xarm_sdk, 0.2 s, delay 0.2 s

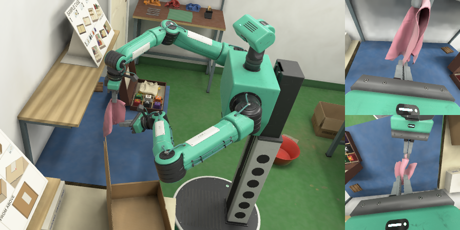R 654 93 1092, 0 -5 -100, -2 100 -5, 8. L 611 112 966, 88 -23 -42, -25 -97 0, 2. Base. Camera 417 1350 2007, -3 -79 -61, -99 -6 13
right.set_servo_cartesian([653.7, 92.7, 1091.9, -177.2, 0.2, -179.0])
right.set_gripper_position(61)
left.set_servo_cartesian([610.9, 112.1, 965.8, 179.4, -65.2, -14.1])
left.set_gripper_position(13)
base.move(0.0, 0.0, 0.0)

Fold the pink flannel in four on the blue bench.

right.set_servo_cartesian([653.5, 87.1, 1089.9, -177.5, -0.1, -179.0])
right.set_gripper_position(49)
left.set_servo_cartesian([611.4, 113.1, 969.8, 179.0, -64.4, -13.8])
left.set_gripper_position(22)
